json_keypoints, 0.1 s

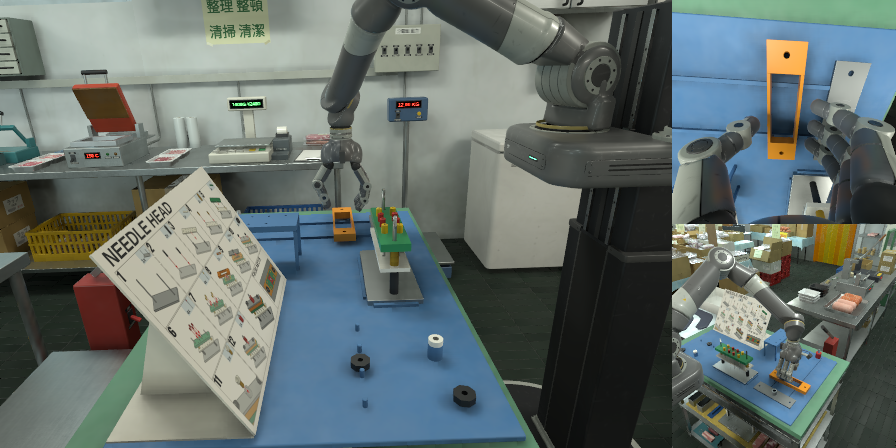R 532 -245 95, 0 0 -100, -100 -2 0, 65, tips 0 -45 176, 30 43 178, 0 43 178, -30 43 178. Base. Camera 541 902 458, 1 -94 -35, -100 0 -3
{"arm": {"points": [532.1, -245.2, 215.3, 574.9, -244.2, 95.4, 489.9, -246.2, 95.2], "thumb": [0.0, -45.3, 176.1], "index": [30.3, 43.2, 178.1], "middle": [0.0, 43.0, 178.3], "ring": [-30.3, 42.9, 178.2]}, "base": [0.0, 0.0, 0.000]}

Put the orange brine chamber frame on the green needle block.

{"arm": {"points": [532.1, -245.0, 212.8, 574.8, -243.9, 92.9, 490.0, -246.0, 92.7], "thumb": [0.0, -44.8, 176.1], "index": [30.3, 43.1, 177.7], "middle": [0.0, 42.9, 177.9], "ring": [-30.3, 43.3, 178.2]}, "base": [0.0, 0.1, 0.000]}
